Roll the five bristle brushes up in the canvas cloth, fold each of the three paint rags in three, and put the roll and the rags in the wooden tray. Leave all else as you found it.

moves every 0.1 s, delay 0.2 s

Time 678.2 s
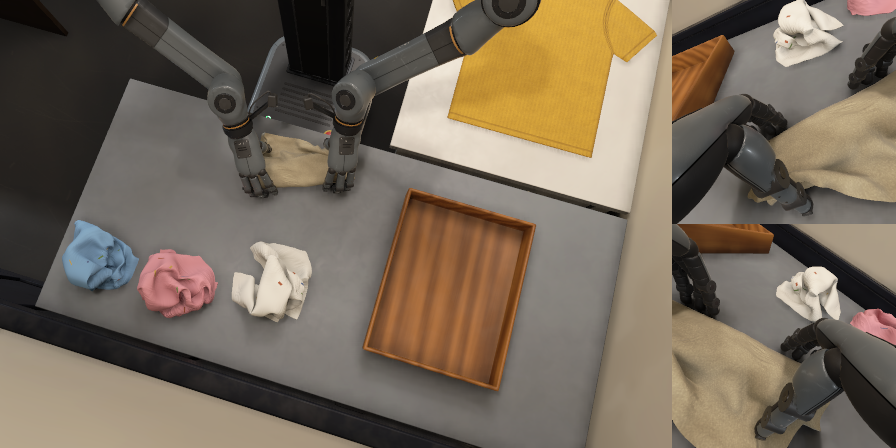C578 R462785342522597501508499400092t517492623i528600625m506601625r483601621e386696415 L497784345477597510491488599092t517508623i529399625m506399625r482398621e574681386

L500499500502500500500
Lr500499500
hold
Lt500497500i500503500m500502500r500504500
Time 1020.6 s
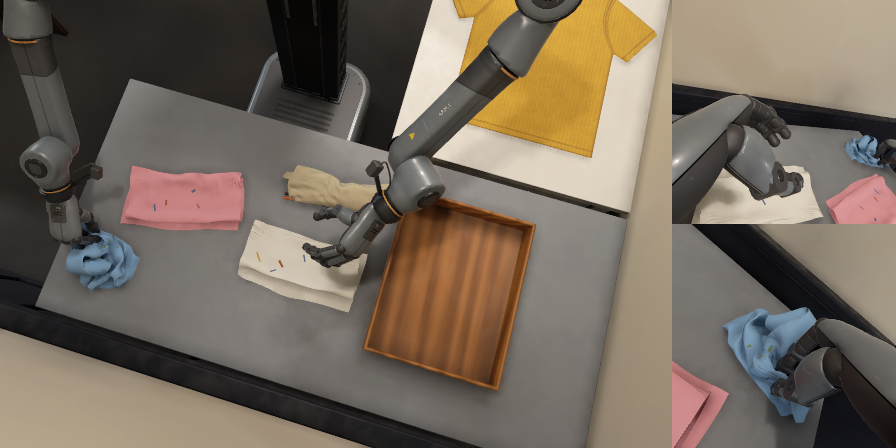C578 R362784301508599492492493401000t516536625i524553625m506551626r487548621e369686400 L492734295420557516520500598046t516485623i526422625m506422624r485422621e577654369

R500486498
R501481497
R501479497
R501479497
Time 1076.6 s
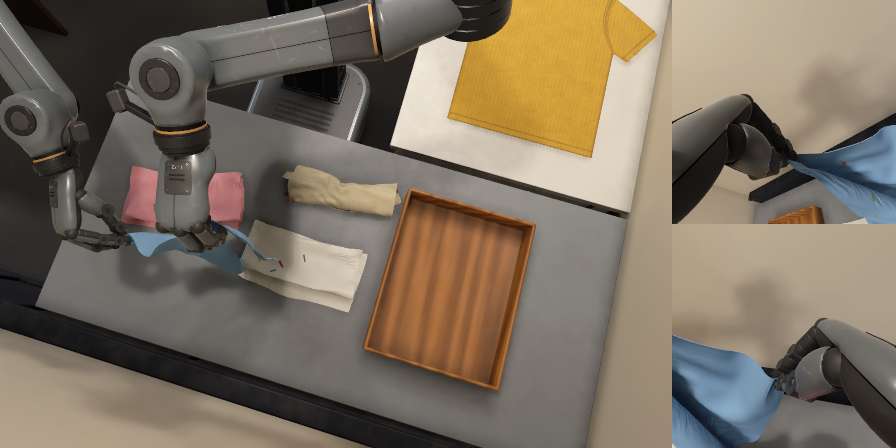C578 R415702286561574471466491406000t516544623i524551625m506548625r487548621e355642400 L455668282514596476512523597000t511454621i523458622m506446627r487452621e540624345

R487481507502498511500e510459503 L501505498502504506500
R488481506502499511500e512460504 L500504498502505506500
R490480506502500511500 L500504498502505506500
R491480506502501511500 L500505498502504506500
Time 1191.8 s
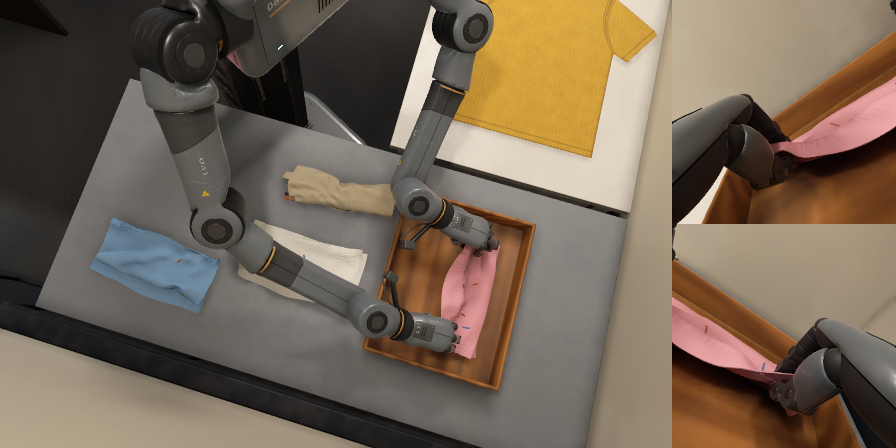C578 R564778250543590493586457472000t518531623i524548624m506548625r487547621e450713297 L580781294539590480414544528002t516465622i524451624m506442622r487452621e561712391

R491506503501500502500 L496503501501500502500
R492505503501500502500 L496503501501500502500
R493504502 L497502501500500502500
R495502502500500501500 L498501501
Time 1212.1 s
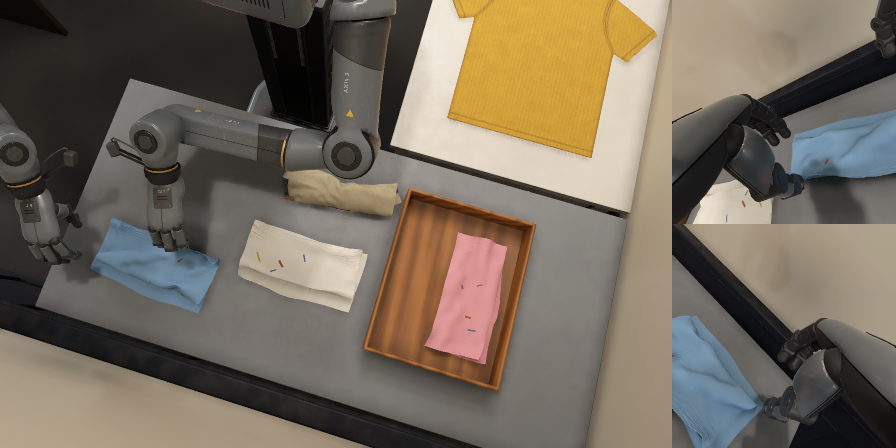C578 R368750294508599486505486401049t517514623i527579624m506580624r484580621e338651389 L415751301494599486495514599050t517487623i527420625m506420624r484420621e508707327

hold
hold
hold
R504506503501503500500 L503505497502503500500
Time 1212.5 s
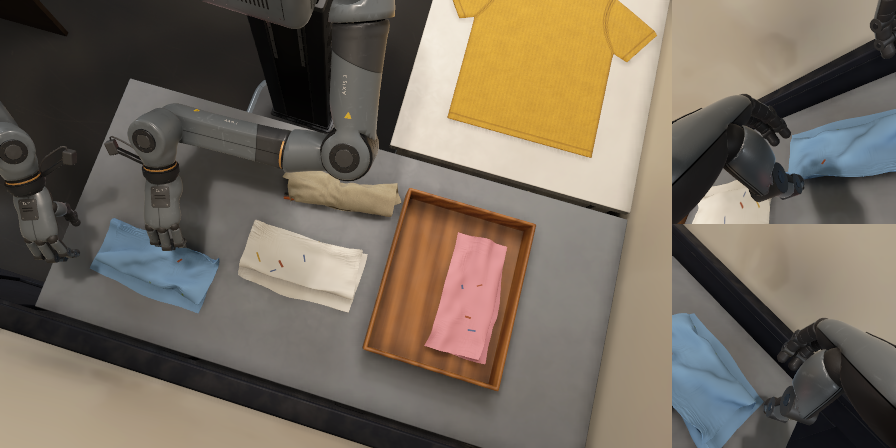C578 R368750294508599486504486401049t517514623i527579624m506580624r484580621e338651389 L414751301493599486496514599050t517487623i527420625m506420624r484420621e508707327

R510513507503507499500 L506512493503507499500
R515520510505510499500 L510520488505510499500
R519525513507513499500e509502481 L513525485507513499500
R519527515507514500500e507510484 L513526484508514500500
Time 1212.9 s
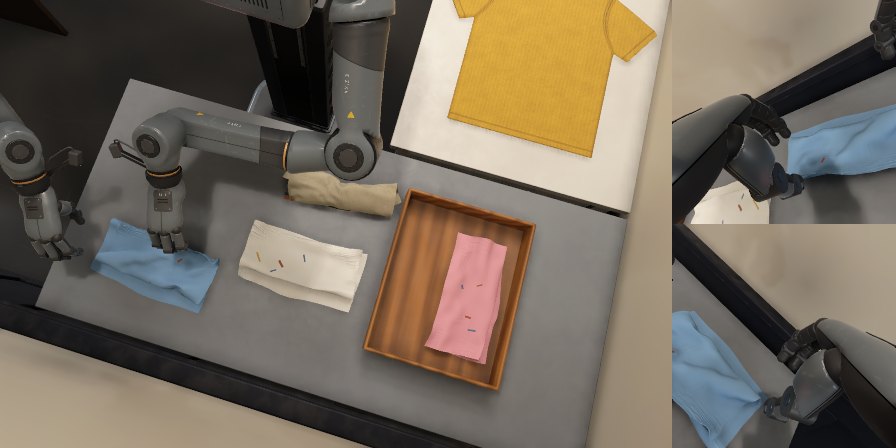C578 R369753296508599488499488401049t517514623i527579624m506580624r484580621e339650387 L415754300494599488501512599050t517487623i527420625m506420624r484420621e510707326

R518529517508514500500e506516486 L512526485507514500500
R516527514507513499500e504520490 L511525487506513499500
R513526511506511499500e502525494 L509524489506511499500
R509523506504507499500e502524497 L506522492505507499500
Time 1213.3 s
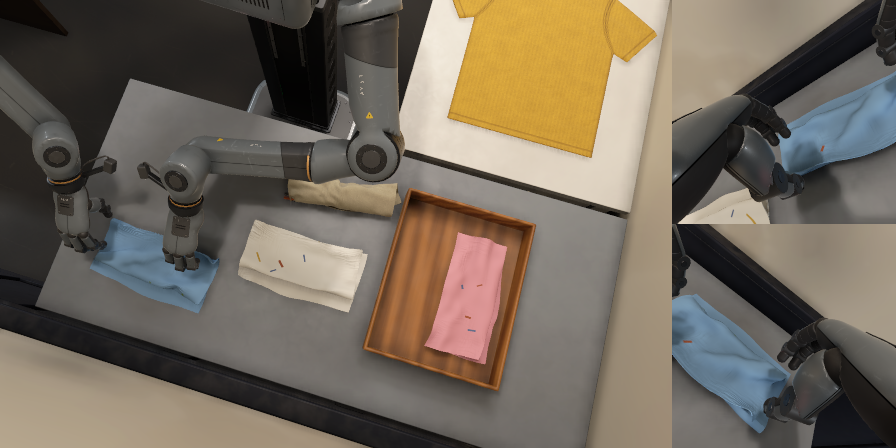C578 R377765303507600498479499402049t517514623i527579624m506580624r484580621e342653380 L421765293493600501521501598050t517487623i527420625m506420624r484420621e520704326

R505521503503505499500e503520496 L505522494503505499500
R503519501502504500500e504515495 L503520496502504499500
R503518501502503500500e505513494 L503518497502503499500
R502513500e505509494 L502513498
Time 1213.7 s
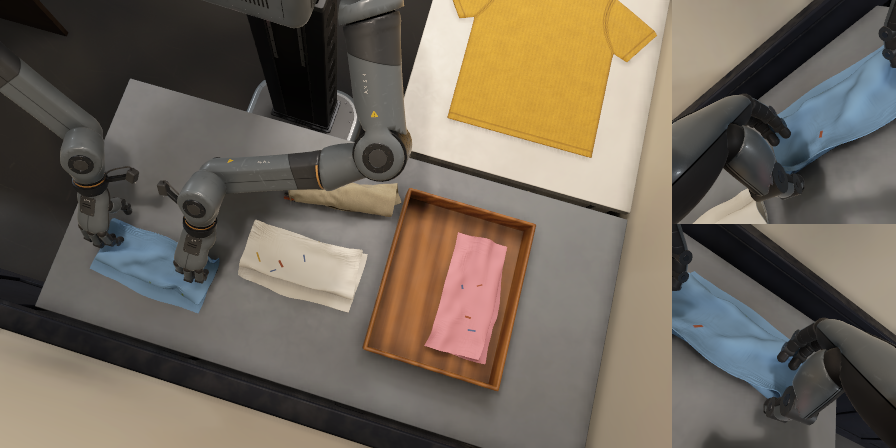C578 R381775306509599504466507406049t517514623i527579624m506580624r484580621e343663377 L424776290496600508534493594050t517487623i527420625m506420624r484420621e522703325

R501510500 L501511499
R500509500 L501509500
R500508500 L500508501
R500506500 L500507501
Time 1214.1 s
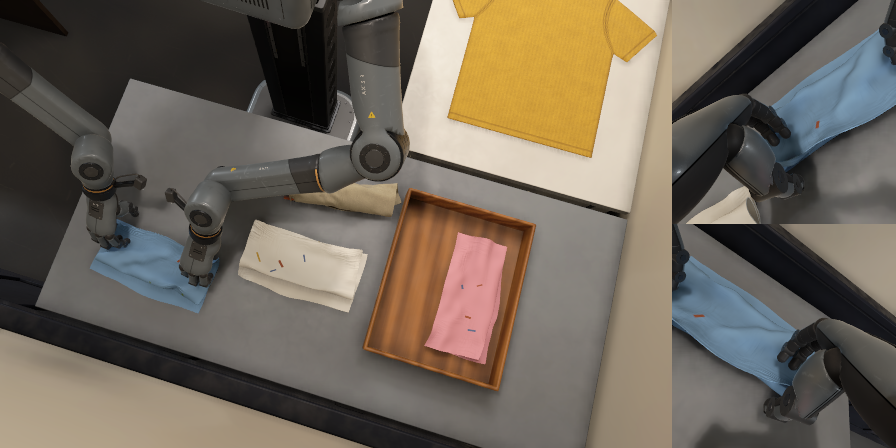C578 R382781306509599506464509407049t517514623i527579624m506580624r484580621e345667375 L425782289497599511536491593050t517487623i527420625m506420624r484420621e521705326

R500504500 L500505500
hold
hold
hold
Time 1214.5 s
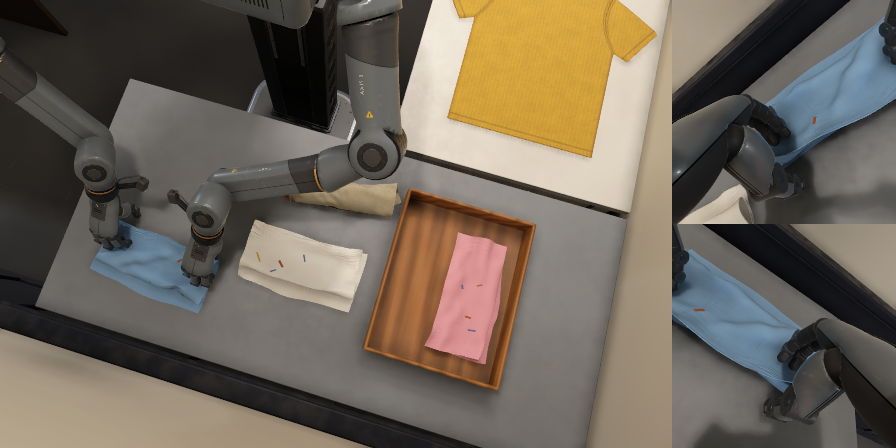C578 R382784306509599505464509407049t517514623i527579624m506580624r484580621e346670375 L425785289497599510536491593050t517487623i527420625m506420624r484420621e520706327

hold
L500501500
R500501500 Lm500499501
L500501500
R500501501 L501502501
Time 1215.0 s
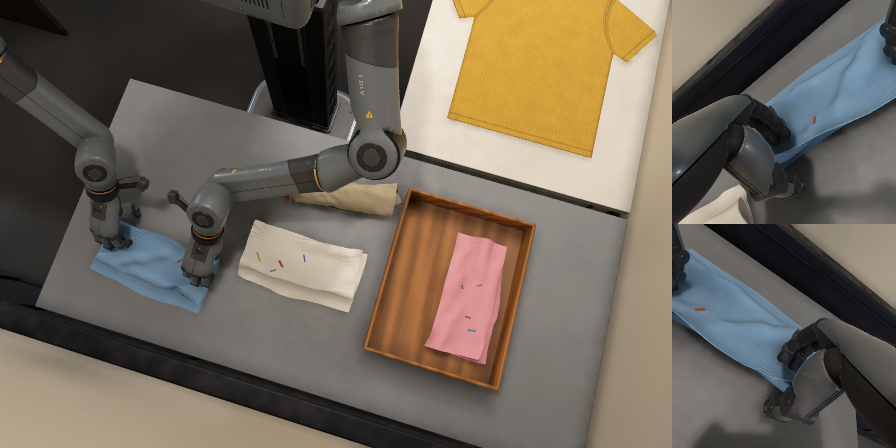C578 R382785306509599505464508407049t517514623i527579624m506580624r484580621e346670375 L425785289497599510536492593050t517487623i527420625m506421624r484420621e520706327

R500501502 L501502503
R501501505 L502502507
R503501510500499500500 L504502513501499500500m500499500
R504500514500498500500 L506502518501498500500e508502503
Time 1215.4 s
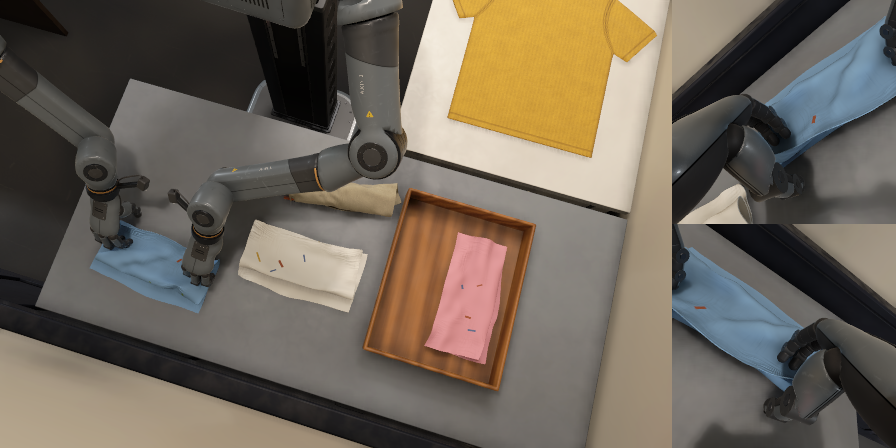C578 R382785307509599505464508407049t517514623i527579624m506580624r484580621e346671375 L425785290497599510536492593051t517487623i527420625m506419625r484420621e520707327

R505500516500497499500m500500501 L507502521501497500500
R505501516501497499500 L507502522501497500500m500501501
R504501516501498500500 L506502521501498500500
R504501516500498500500e497497504 L506502520501498500500m500502501
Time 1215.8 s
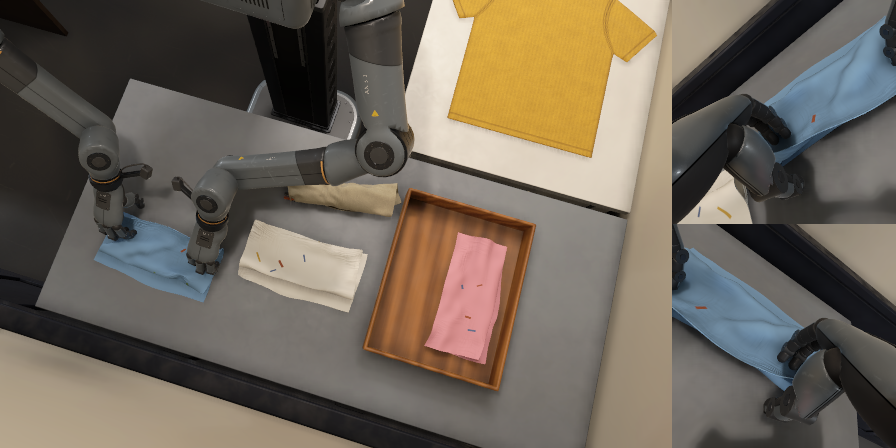C578 R384785313510599505467508406050t517514623i527579624m506581625r484580621e344671378 L427785297496599510533492594051t517487623i527420625m506418624r484420621e523708329

R503501513500498500500m500499500e497497504 L505503517501498499500m500502500
R502501509 L504503513501498499500m500502500
R502501505501499500500 Lm500502500
Rm500499500 L501502503501500500500m500502500
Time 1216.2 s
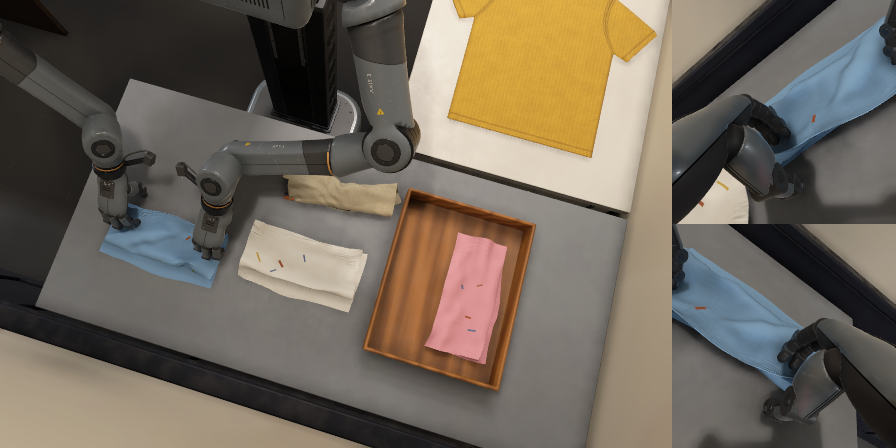C578 R385785319509599506470508405050t517514623i527579624m506581625r484580621e342670381 L429785305496599510530492595051t517487623i527420625m506419625r484420621e526710332

hold
hold
R502501505m500499500 L502502506
R504501512 L504502513
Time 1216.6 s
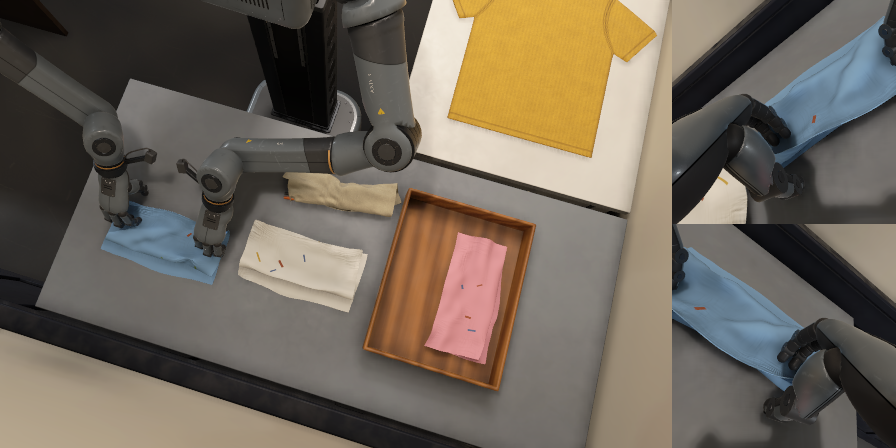C578 R386785320509599506470509405050t517514623i527579624m506580625r484580621e342670381 L430785306496599510530492595050t517487623i527420625m506420624r484420621e527711332

R506501522 L507502523e508502505
R509501529 L510502529e510502507
R510501532 L511502532e511504509
R510501532e492510521 L510502533e510505510
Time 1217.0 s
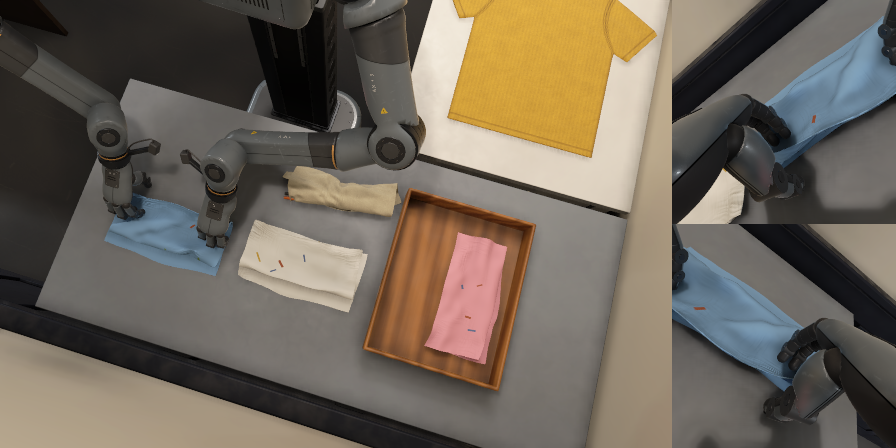C578 R388785326509599506470508405050t517514623i527579624m506580624r484580621e340670384 L432785312496599510530492595050t517487623i527420625m506420624r484420621e529711334

R510501532 L510502533e510506510
R510501531 L510502531e509505510
R508501525 L508501525m500500501
R505501516 L506501517
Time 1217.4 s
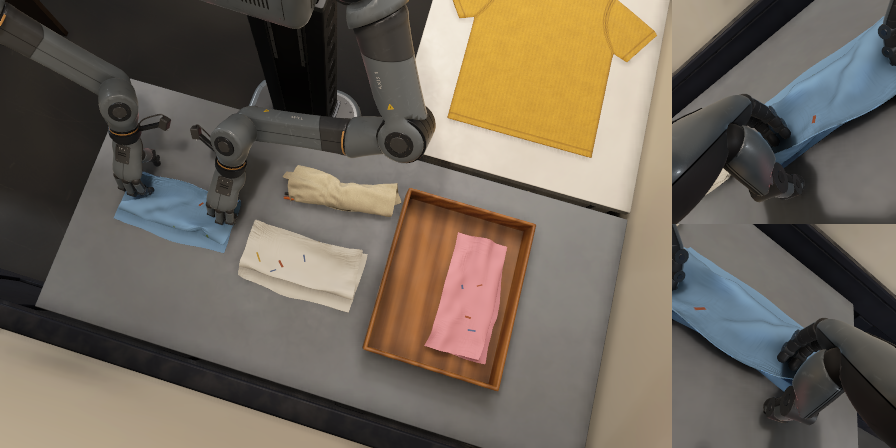C578 R392785338509599506470508405050t517514623i527579624m506580624r484580621e337673391 L435785324496599510530492595050t517487623i527420625m506421624r484420621e533713338

R502501508 L503502509
hold
Lm500500499
R500501500m500500501
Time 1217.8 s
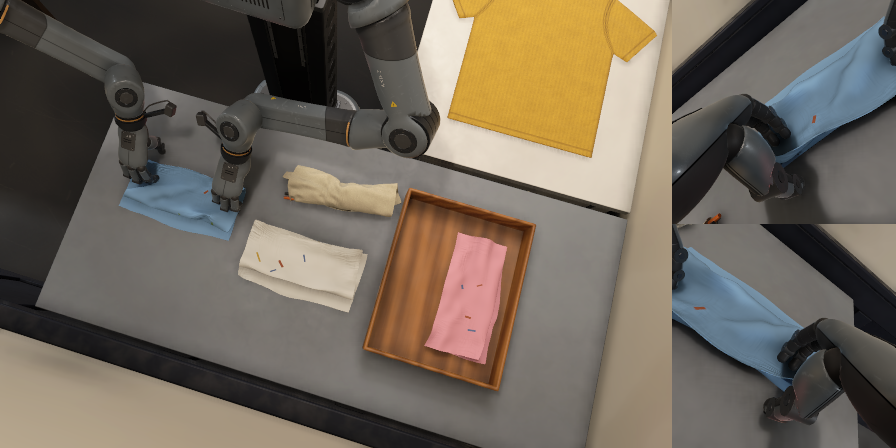C578 R394785346509599506470508405050t517514623i527579624m506580624r484580621e336674395 L438785332496599510530492595050t517487623i527420625m506420625r484420621e536714340

hold
Rm500501500
Lm500500501 B498500500
B496500500
Lm500501501 B495500500
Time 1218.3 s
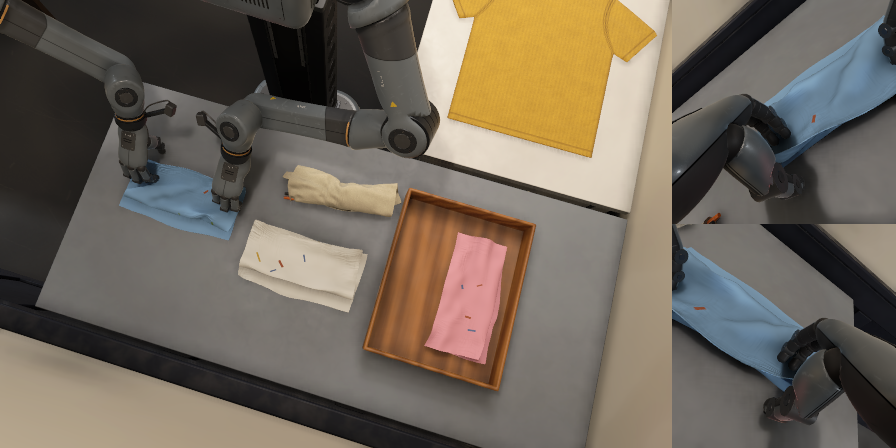C578 R394785346509599506470508405050t517514623i527579624m506580625r484580621e336674395 L438785332496599510530492595051t517487623i527420625m506420624r484420621e536714340

B494500500
B493500500
Rm500499501 B492500500
B491500500
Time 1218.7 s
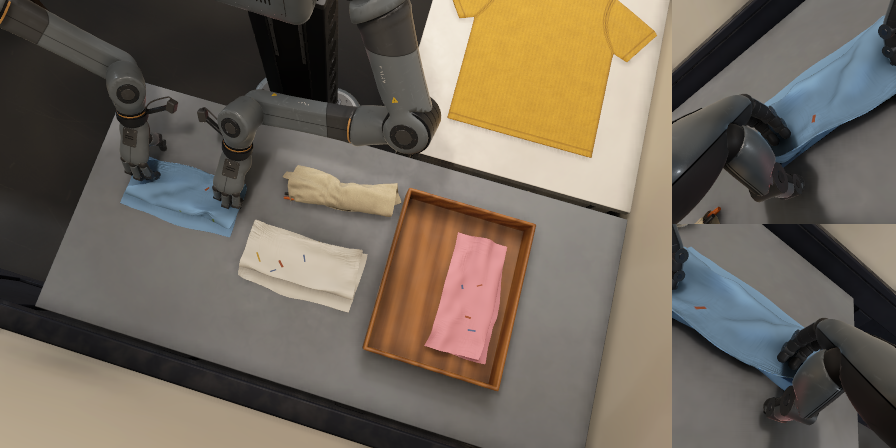C578 R395785348509599506470508405050t517514623i527579624m506581624r484580621e337674397 L439785334496599510530492595051t517487623i527420625m506420624r484420621e536714342

Lm500501501 B491500500
Rm500498500 B490500500
B490500500
B490500500
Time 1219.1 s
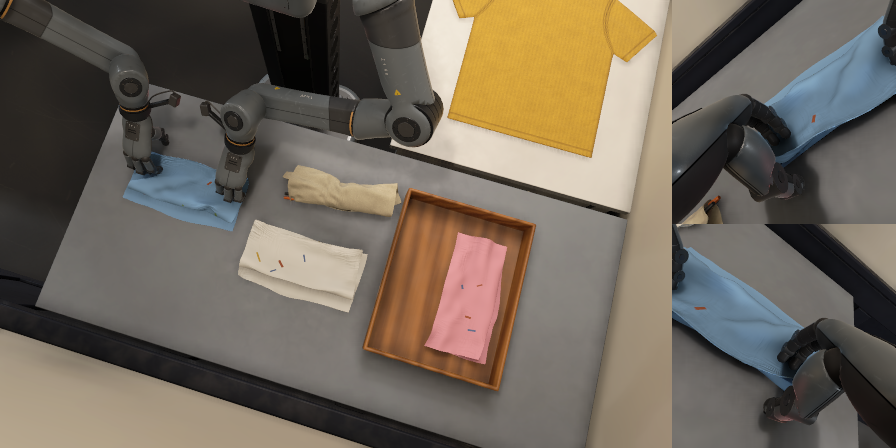C578 R396785352509599506470508405050t517514623i527579624m506581625r484580621e338674400 L440785338496599510530492595051t517487623i527420625m506420625r484420621e537714346

B490500500
Lm500501500 B490500500
B490500500
B491500500
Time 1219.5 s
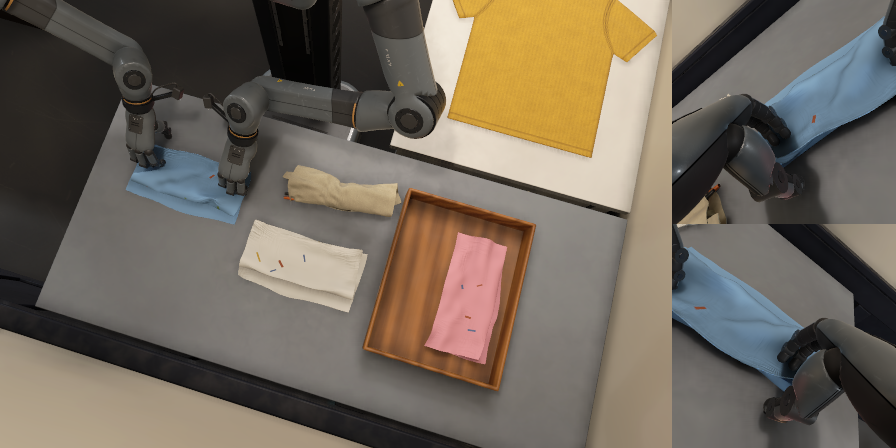C578 R397785356509599506470508405050t517514623i527579624m506580624r484580621e340674405 L441785342496599510530492595051t517487623i527420625m506420625r484420621e539714350

B492500500
B493500500
B494500500
B495500500
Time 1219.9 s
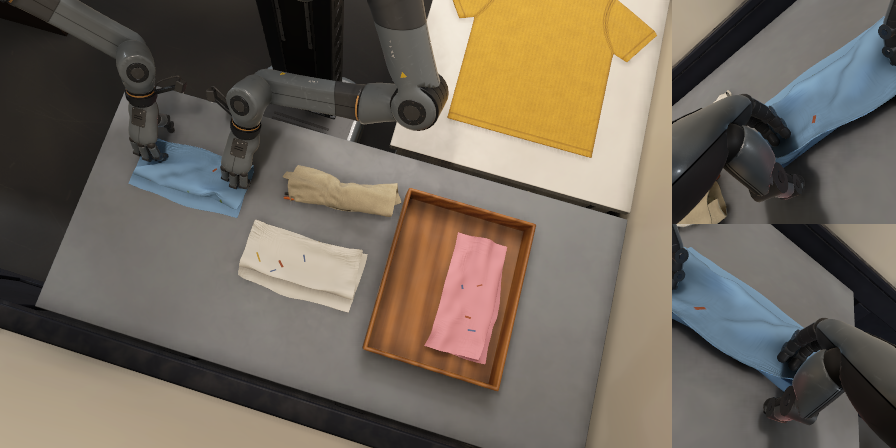C578 R398785360509599506470508405049t517514623i527579624m506580624r484580621e341674408 L442785346496599510530492595050t517487623i527420625m506420625r484420621e540714354

B497500500
B498500500
Rm500500501
B499500500
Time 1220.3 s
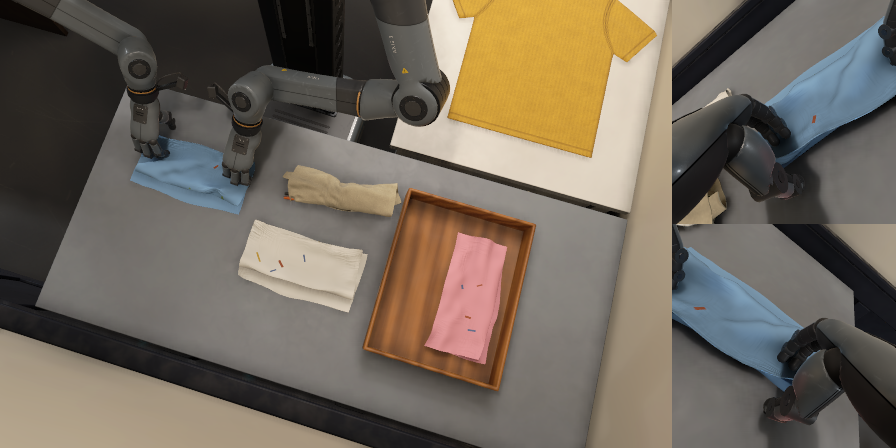C578 R399785362509599506470508405049t517514623i527579624m506580624r484580621e342674410 L443785348496599510530492595050t517487623i527420625m506420625r484420621e541714356

B498500500
B496500500
B495500500
B494500500
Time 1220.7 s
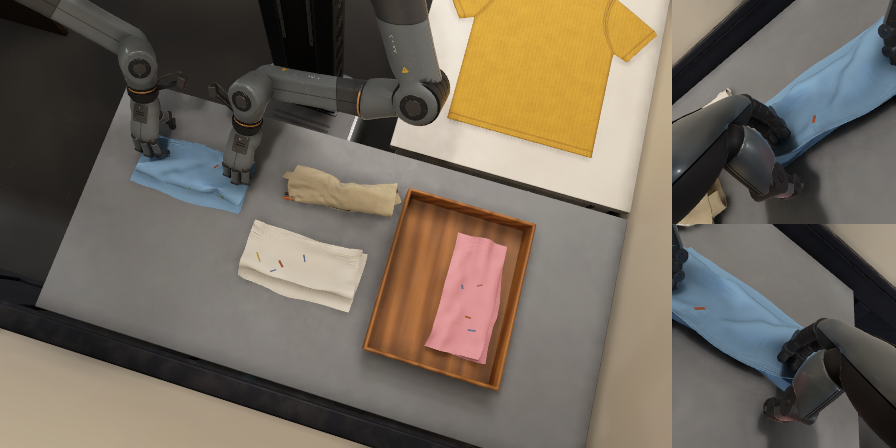C578 R399785362509599506470508405050t517514623i527579624m506580625r484580621e342674411 L443785348496599510530492595050t517487623i527420625m506420625r484420621e541714357

B493500500
B492500500
Rm500500499 Lm500499500 B491500500
B490500500
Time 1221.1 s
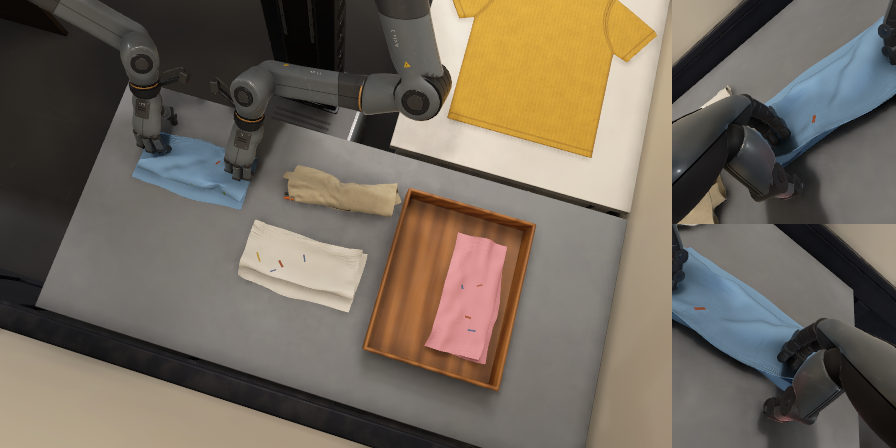C578 R400785365509599506470508405050t517514623i527579624m506580625r484580621e343674413 L444785351496599510530492595050t517487623i527420625m506420625r484420621e542714359

B490500500
Lm500501500 B490500500
Rm500500501 B490500500
B490500500
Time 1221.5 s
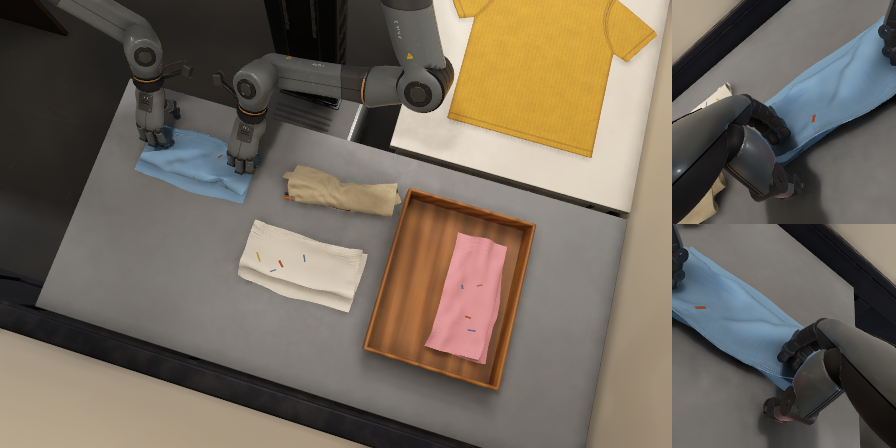C578 R401785369509599506470508405050t517514623i527579624m506580624r484580621e344674417 L445785355496599510530492595051t517487623i527420625m506419624r484420621e543714363

B490500500
B491500500
Rm500499500 Lm500502501 B491500500
B492500500
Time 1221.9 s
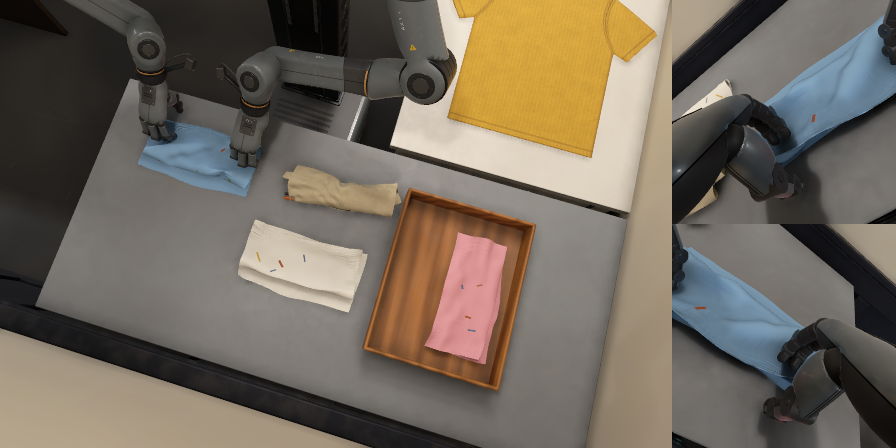C578 R403785373509599506470508405050t517514623i527579624m506581625r484580621e345674422 L447785359496599510530492595051t517487623i527420625m506419624r484420621e544714367

Rm500498500 B493500500
B495500500
B496500500
B497500500
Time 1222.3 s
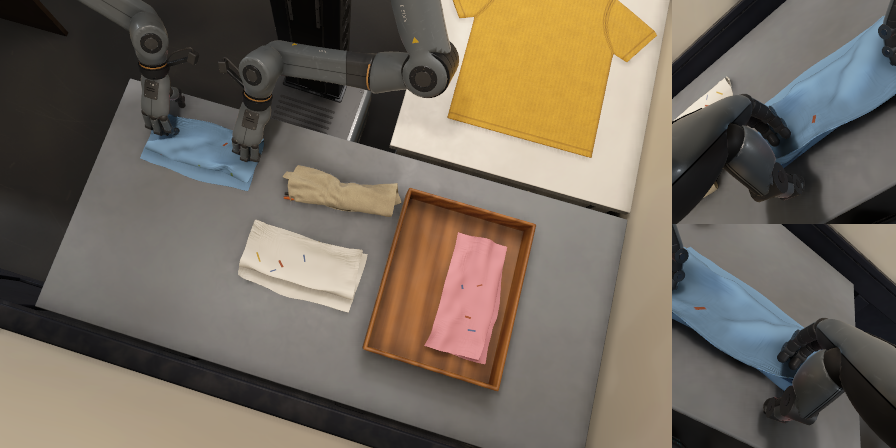C578 R404785376509599506470508405050t517514623i527579624m506580624r484580621e346674425 L448785363496599510530492595050t517487623i527420625m506420625r484420621e546714370

hold
hold
B498500500
B496500500
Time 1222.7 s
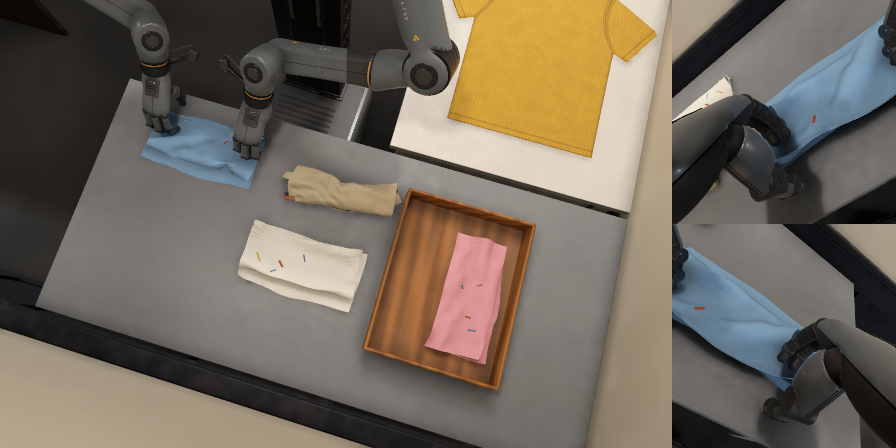C578 R404785377509599506470508405050t517514623i527579624m506580624r484580621e347674426 L448785363496599510530492595050t517487623i527420625m506420625r484420621e546714372

Rm500500501 Lm500500501 B494500500
Lm500499500 B492500500
B491500500
B491500500
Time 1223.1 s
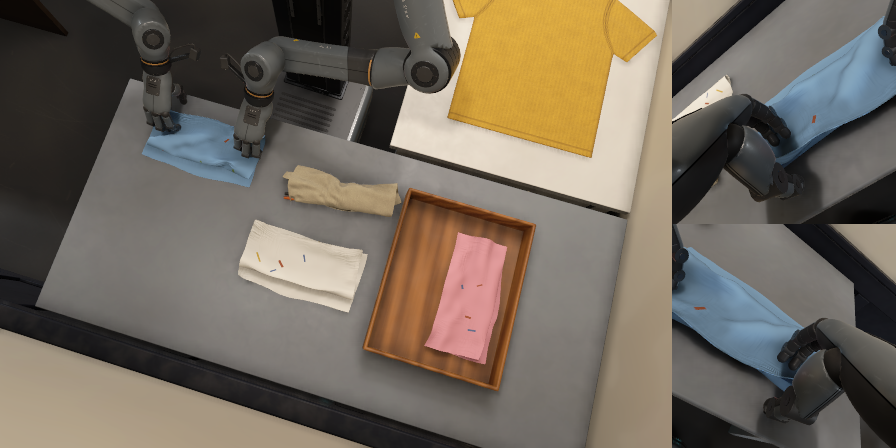C578 R405785379509599506470508405050t517514623i527579624m506580625r484580621e347674428 L449785365496599510530492595050t517487623i527420625m506420625r484420621e546714373

Lm500501500 B490500500
B491500500
Rm500499500 B492500500
B493500500
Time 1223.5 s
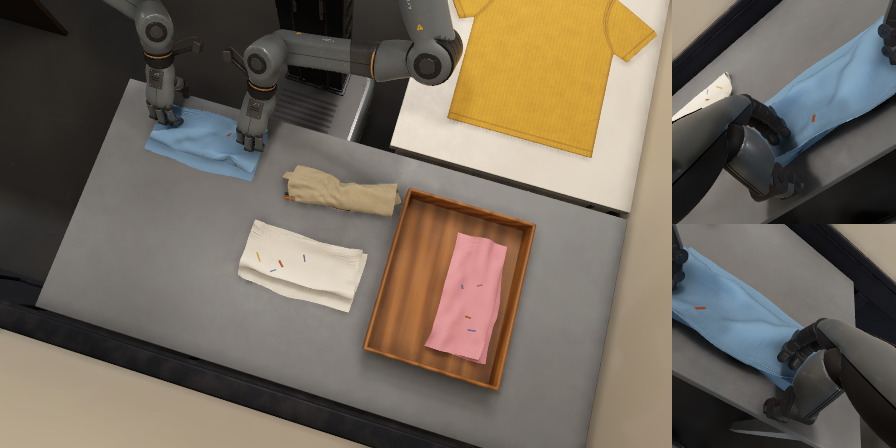C578 R406785382509599506470508405050t517514623i527579624m506580625r484580621e349674432 L450785369496599510530492595051t517487623i527420625m506419624r484420621e548714377

B494500500
hold
hold
Lm500502501
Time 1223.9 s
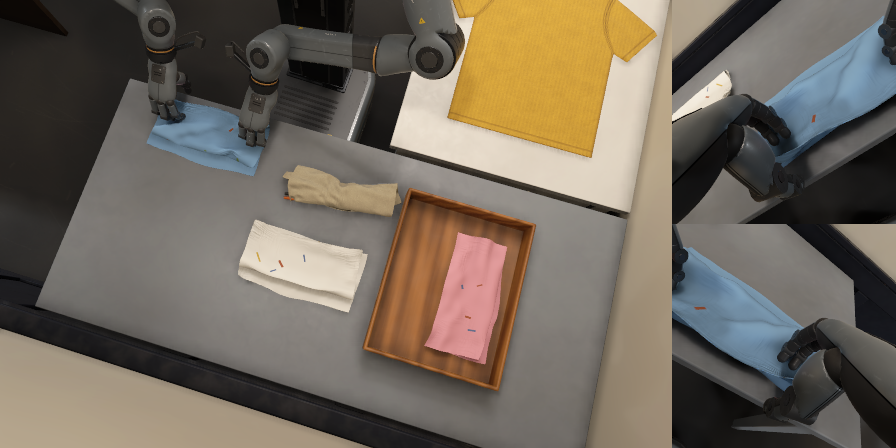C578 R407785386509599506470508405050t517514623i527579624m506580625r484580621e350674435 L451785372496599510530492595051t517487623i527420625m506419624r484420621e549714380

hold
Lm500501501
hold
hold
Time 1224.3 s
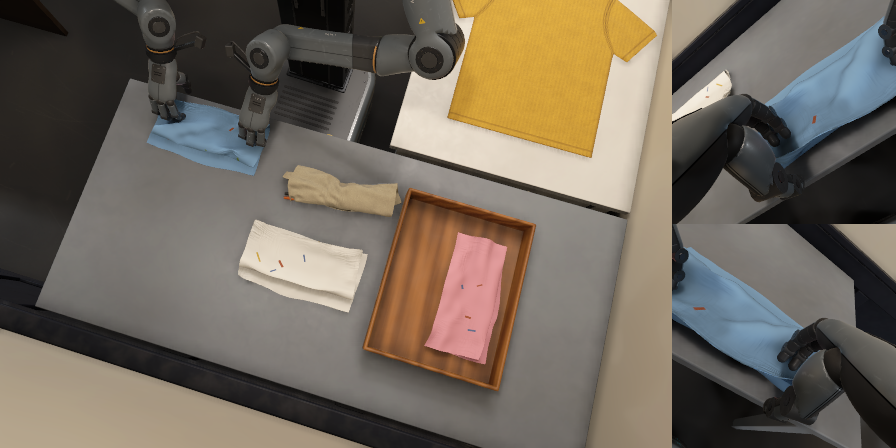C578 R407785386509599506470508405049t517514623i527579624m506579624r484580621e350674435 L451785372496599510530492595050t517487623i527420625m506421625r484420621e549714380

R500500500 L500500500500500500500m500499500
R500501501m500501500 L500501501
L500501502
R501502503499500500500 L501502503500500500500
R502503504498500500500 L501502504499500501500
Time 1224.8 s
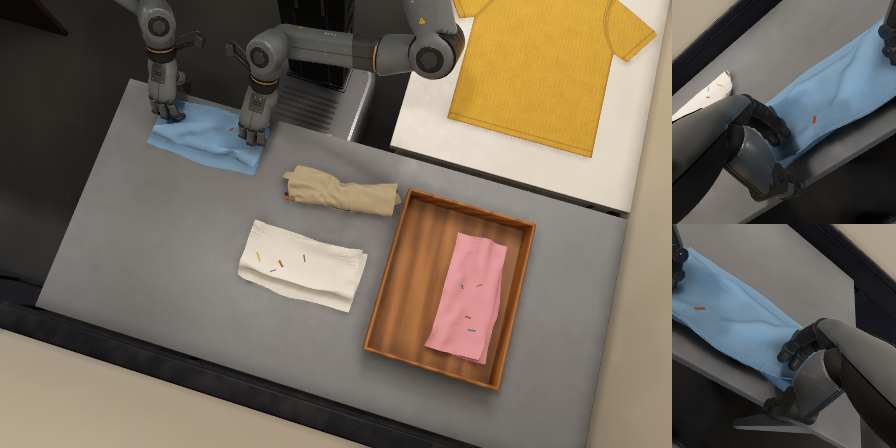C578 R407785386509599506470508405050t517514623i527579624m506580625r484580621e350674435 L451785372496599509530492595050t517487623i527420625m506420625r484420621e549714380

R502503505497500501500 L501503505497500501500
R501503505496500502500 L501503505495500502500
R501504505493500502500 L502504504493500502500
R501505504490500503500m500499501 L502505504491500503500
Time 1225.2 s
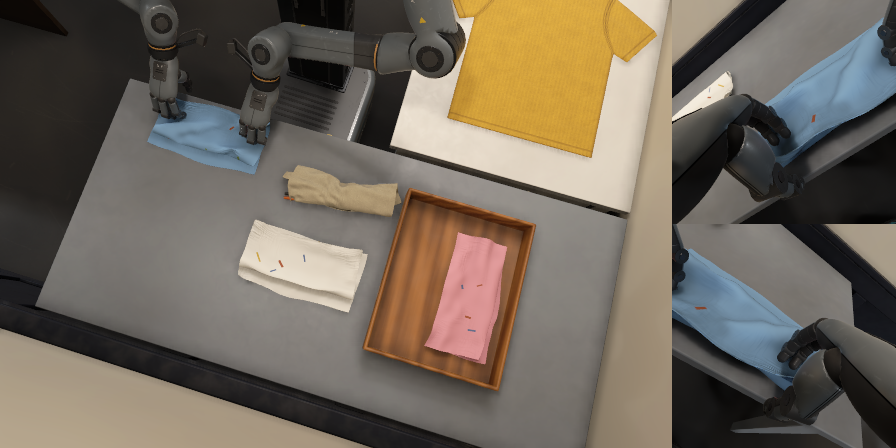C578 R408785387508600503470505405050t517514623i527579624m506581624r484580621e350676436 L451785373495600507530495595051t517487623i527420625m506419625r484420621e549715381

R501506504489500503500e503521513 L501506503489500504500m500501500
R501506503488500504500m500498501e503521513 L501506503488500504500
R500507503488500504500 L501506503487500504500
R500507502488500504500 L501506502488500504500
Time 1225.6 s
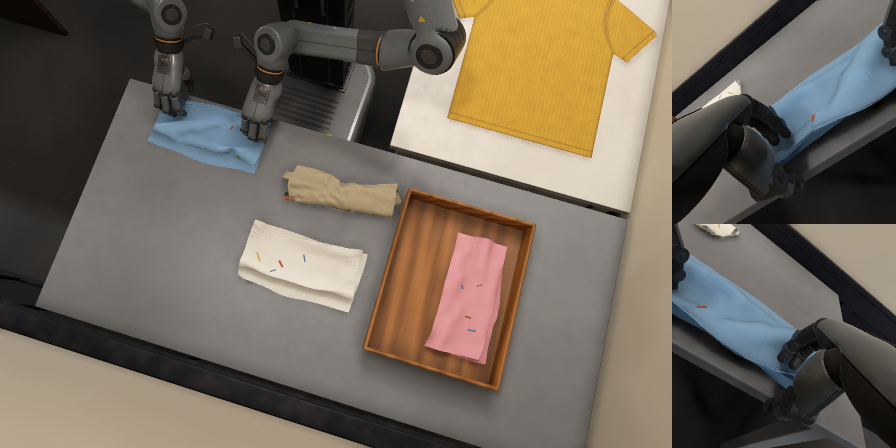C578 R408786388504599491470492405050t517514623i527580624m506581624r484580621e350682440 L452786374491599495530507595051t517487623i527420625m506419625r484420621e550717385

R500506502490500503500m500498500 L500506501490500504500e496504504
R500505502492500502500m500498500 L500505501492500503500m500502501
R500504501
R500503500499500500500m500497500 L500502500499500500500
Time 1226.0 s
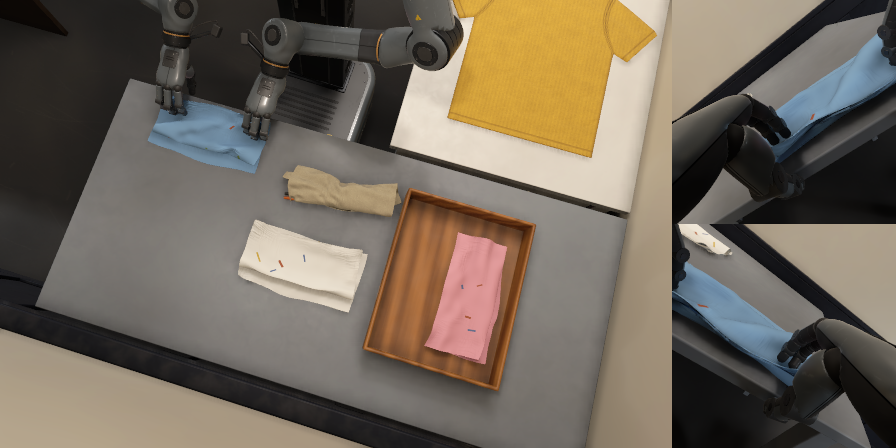C578 R408788388498596471471471409050t517514623i527579624m506581625r484580621e352689442 L452788375485596475529529591051t517487623i527420625m506419624r484420621e549720388

Lt500499501m500502500
hold
Rt500497500i500503500m500499500r500503500 Lt500502501i500497500m500499500r500497500
R500501500499500500500t500496500i500504500m500501500r500504500 L500501499499500501500t500504500i500496500m500498500r500496500
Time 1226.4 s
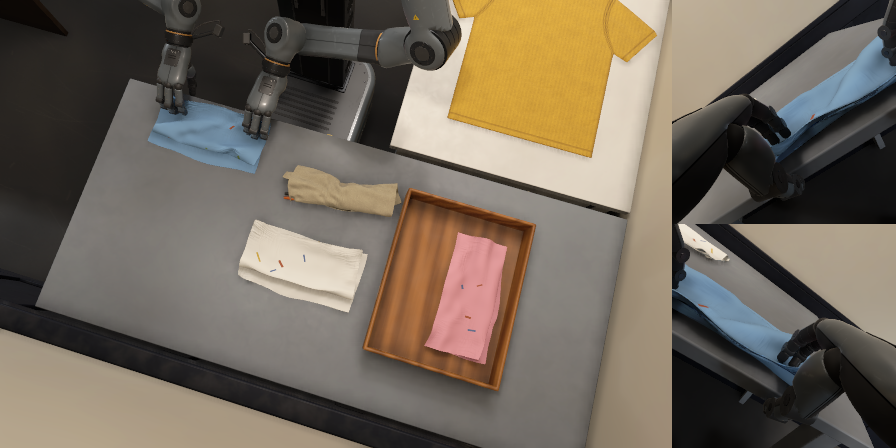C578 R408788388496594466472467410050t517514623i527579624m506581625r484580621e353691443 L452789375484594471528533590051t517487624i527420625m506419625r484420621e548720388

R500500501497500501500m500502500 L500500500497500501500m500497500
R500500500i500502500m500502500 L499499499r500498500
R499499498m500502500 L499499498
R499499497501500499500 L499499497
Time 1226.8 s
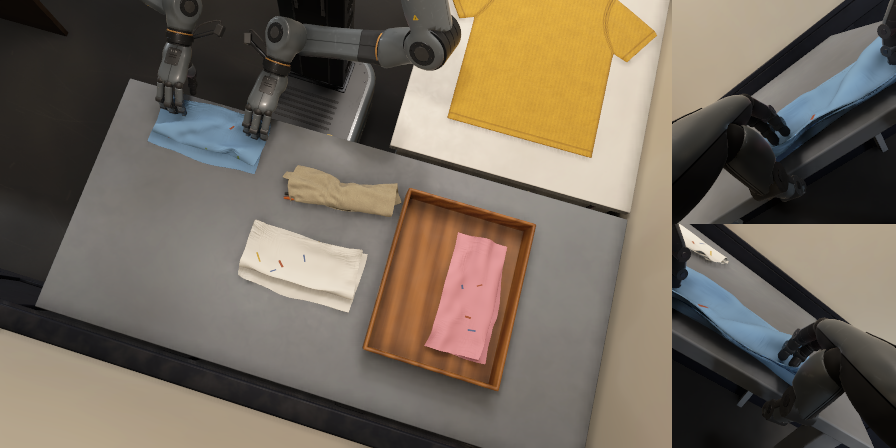C578 R408788389496593464472464411056t517510623i527583624m506582625r484583621e353692443 L452789375483593468528536589057t517491624i527417625m506417625r484417621e548720388

R499500497502500499500 L500500497502500500500
R499501498503500499500 L500501498503500499500t500499500
R500501499503500499500 L499501499503500499500
R500501499503500499500 L499501499503500499500
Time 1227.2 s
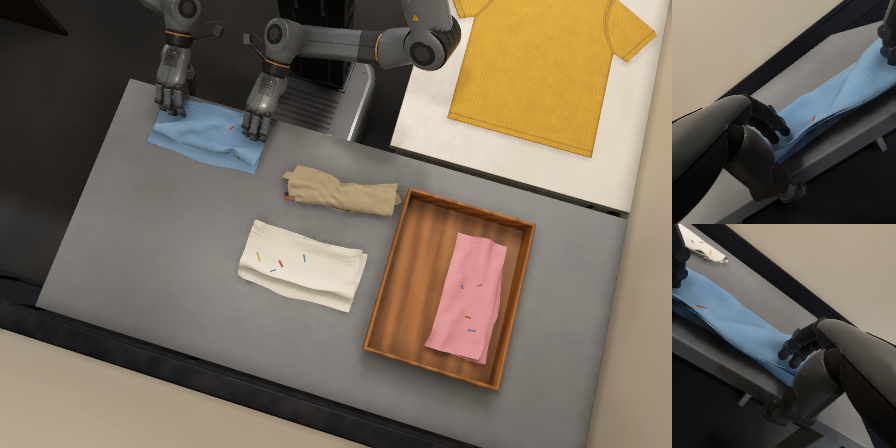C578 R408788387497594466472466410057t517510623i527584624m506584625r484584621e353692443 L452789374483594470528534590059t517492624i527417625m506416625r484416621e548720388

R500502499503500499500 L500502499503500499500
hold
hold
R500502501500500500500t500503500i500497500m500497500r500497500 L500502500500500500500t501500500i500503500m500503500r500503500
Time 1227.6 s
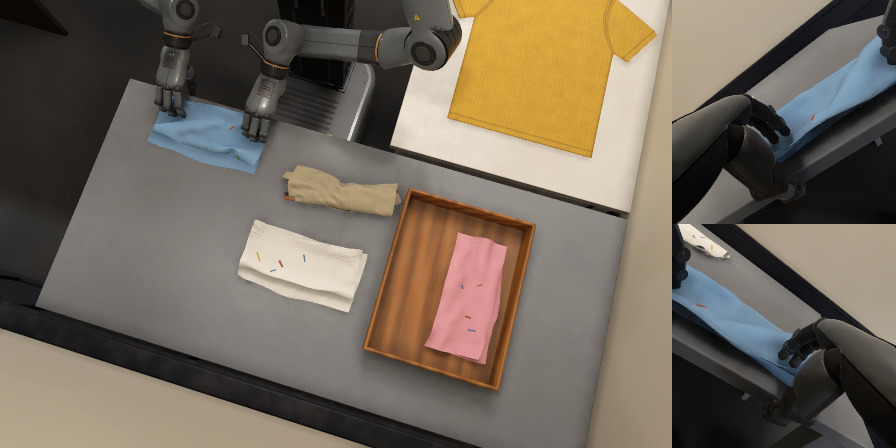C578 R408788387498595469471470409058t517510623i527584624m506584624r484584621e353690443 L452789374484595473528530591059t516491624i527417625m506416625r484416621e548720388

R501502502499500500500t500506500i499495500m500495500r500495500 L501502502499500500500t500501500i500505500m500505500r500505500
R501502503498500501500 L501502503498500501500
R502502504498500501500t500505500i500495500r500495500 L501502504497500501500i500505500m500505500r500505500
R502502505497500501500t500504500i500495500m500495500r500495500 L501502505497500501500i500505500m500505500r500505500
